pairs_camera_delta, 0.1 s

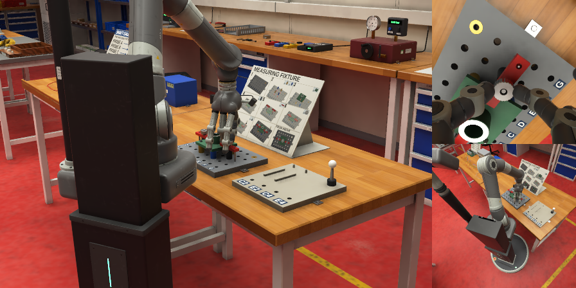R 44 -19 1876, 3 95 32, -43 30 -85, 22, tips 0 -24 175, 30 95 176, 0 21 177, -30 95 176. Base. Camera 674, -3 -95 -32

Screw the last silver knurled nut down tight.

position x=+1 y=+0 z=-2 rotation rx=-0.3 ry=-11.8 rz=-4.0 grip=+3 thumb thumb_x=+0 thumb_y=-2 thumb_z=+0 index index_x=+0 index_y=+0 index_z=+0 middle middle_x=+0 middle_y=+2 middle_z=+0 ring ring_x=+0 ring_y=+0 ring_z=+0 | base forward=+0 left=+0 turn_left=+0.0
